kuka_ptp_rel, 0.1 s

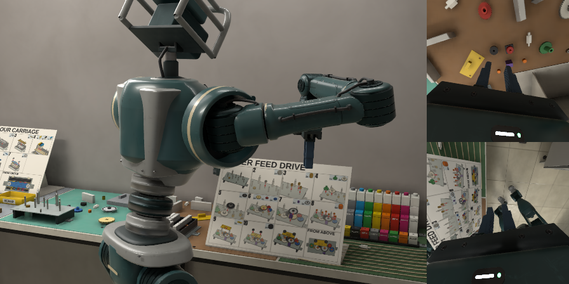R joints 104 41 -91 117 104 -93 -69, 377 -129 1115, -2 0 -100, -56 -83 1, 19. L joints 87 63 -112 90 90 -65 38, 458 378 894, 0 -3 -100, 18 -98 3, 30. Torso joints 468. Base. Camera -595 -1201 1408, 52 84 -17, 85 -53 1

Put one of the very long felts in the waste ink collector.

R: PTP_REL {A1 0.09, A2 -0.01, A3 0.06, A4 -0.02, A5 0.10, A6 -0.08, A7 0.01}
L: PTP_REL {A1 -0.43, A2 -3.52, A3 -0.13, A4 -6.88, A5 3.51, A6 0.67, A7 1.23}
